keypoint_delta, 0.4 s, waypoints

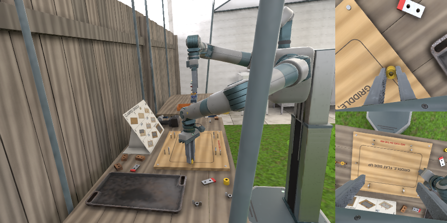R 149 197 1179, 0 100 0, -18 0 -98, 128. L 82 547 975, 0 100 0, -64 0 -76, 24. Base. Camera 1372, -2 27 96, 100 8 0

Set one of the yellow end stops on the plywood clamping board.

R500500500499501500499500500 L500504500503501504497501496 B500500500
